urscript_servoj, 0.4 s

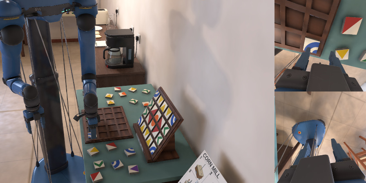R joints 3 -35 141 0 -106 -3, 220 -222 132, 0 0 -100, 0 -100 0, 66. L joints -31 -2 103 0 -102 99, 373 36 64, 0 0 -100, 93 -38 0, 59. Torso joints 779. Base. Camera 1470 -650 1059, -64 60 -49, 67 74 4
servoj([0.0465, -0.6054, 2.4526, 0.0003, -1.8453, -0.0503]) # right
rq_move(76) # right
servoj([-0.5491, -0.0325, 1.8059, -0.0001, -1.7716, 1.7327]) # left
rq_move(95) # left
set_torso([0.779])
set_base([0.000, 0.000, 0.0000])

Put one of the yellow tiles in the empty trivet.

servoj([0.0448, -0.6065, 2.4535, 0.0002, -1.8449, -0.0487]) # right
servoj([-0.5493, 0.1639, 1.5733, -0.0010, -1.7406, 1.9710]) # left
rq_move(76) # left
set_base([0.000, 0.000, 0.0001])
